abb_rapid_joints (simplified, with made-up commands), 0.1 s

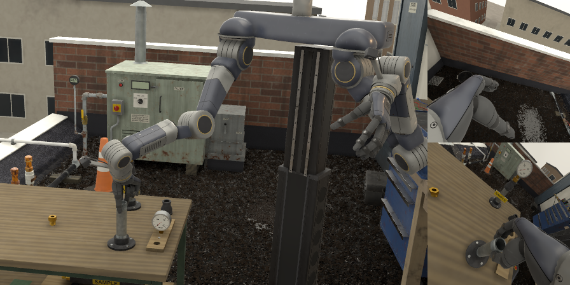R joints -1 49 21 30 -40 -105 139, 501 -326 134, 1 0 -100, -86 -52 0, 25, tips 15 26 124, 24 66 125, 6 67 125, -10 43 56, -22 42 51. L joints 87 47 -45 127 58 -96 78, 422 345 488, 50 -56 -66, -60 -78 20, 96, tips 15 12 123, 21 -106 124, 4 -106 125, -13 -107 122, -28 -104 102. Torso joints 830. Base. Camera 1568 770 803, -78 -55 -28, -59 81 5
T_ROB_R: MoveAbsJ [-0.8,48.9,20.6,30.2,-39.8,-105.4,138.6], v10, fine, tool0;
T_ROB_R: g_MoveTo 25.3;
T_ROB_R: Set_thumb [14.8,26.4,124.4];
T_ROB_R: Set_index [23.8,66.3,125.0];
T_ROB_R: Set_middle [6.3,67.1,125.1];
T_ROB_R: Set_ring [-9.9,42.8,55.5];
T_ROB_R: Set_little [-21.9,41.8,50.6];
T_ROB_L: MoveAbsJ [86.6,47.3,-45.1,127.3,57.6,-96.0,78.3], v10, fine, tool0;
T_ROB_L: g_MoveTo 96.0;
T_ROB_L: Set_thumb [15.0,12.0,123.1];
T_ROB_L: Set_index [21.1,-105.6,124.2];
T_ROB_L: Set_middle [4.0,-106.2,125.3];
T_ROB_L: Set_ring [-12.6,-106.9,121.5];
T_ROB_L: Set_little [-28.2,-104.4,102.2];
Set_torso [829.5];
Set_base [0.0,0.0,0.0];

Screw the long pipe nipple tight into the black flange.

T_ROB_R: MoveAbsJ [-1.1,48.1,20.2,31.5,-39.9,-105.6,137.3], v60, fine, tool0;
T_ROB_R: g_MoveTo 11.6;
T_ROB_R: Set_thumb [15.4,28.4,123.9];
T_ROB_R: Set_index [23.8,65.9,125.0];
T_ROB_R: Set_middle [6.3,66.6,124.6];
T_ROB_R: Set_ring [-10.2,42.2,56.1];
T_ROB_R: Set_little [-21.3,41.4,51.2];
T_ROB_L: MoveAbsJ [86.7,47.2,-45.1,127.3,57.7,-96.0,78.2], v10, fine, tool0;
Set_base [-0.1,0.0,0.0];
